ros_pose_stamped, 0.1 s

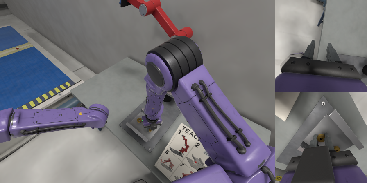R 404 -192 69, 0 0 -100, 10 99 0, 25. L 503 76 165, 49 13 -86, 50 -85 16, 42. Base. Head -18 48. Camera 125 -24 747, 64 -21 -74, -31 -95 0
right_pose: {position: {x: 0.4036, y: -0.1925, z: 0.0695}, orientation: {x: -0.051, y: -0.999, z: -0.001, w: 0.000}}
right_gripper: {position: 0.0253}
left_pose: {position: {x: 0.5026, y: 0.0756, z: 0.1655}, orientation: {x: 0.924, y: 0.274, z: 0.266, w: 0.006}}
left_gripper: {position: 0.0418}
base: {forward: 0.0000, left: 0.0000, turn_left: 0.000}
head: {pan: -0.315, tilt: 0.837}

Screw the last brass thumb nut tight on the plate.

right_pose: {position: {x: 0.4034, y: -0.1934, z: 0.0693}, orientation: {x: -0.056, y: -0.998, z: -0.001, w: 0.000}}
right_gripper: {position: 0.0423}
left_pose: {position: {x: 0.5026, y: 0.0752, z: 0.1656}, orientation: {x: 0.924, y: 0.274, z: 0.266, w: 0.006}}
base: {forward: -0.0002, left: 0.0000, turn_left: 0.000}
head: {pan: -0.312, tilt: 0.837}
